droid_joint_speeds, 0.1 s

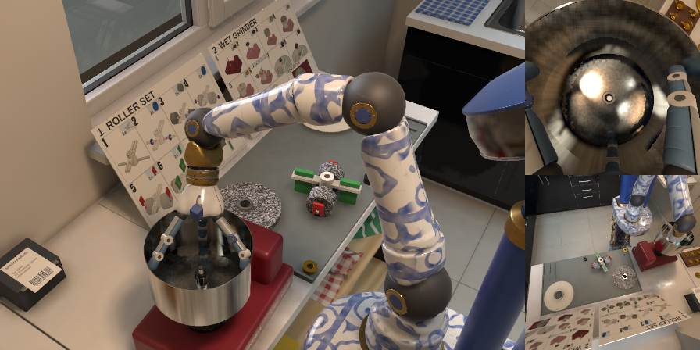R joints 21 21 27 103 22 71 -6, 439 130 1099, -23 47 -85, 97 10 -21, 142, tips 0 -101 129, 77 46 145, -85 49 139. Torso joints 588. Base. Camera -42 657 1961, 40 -62 -67, -84 -55 1

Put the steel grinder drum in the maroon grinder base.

[-0.02, 0.05, -0.01, 0.02, -0.01, -0.06, -0.01, 0.00, 0.000, 0.000, 0.000, 0.000, 0.000, 0.000, 0.000, 0.000, 0.000, 0.000, 0.000, 0.000, 0.00]
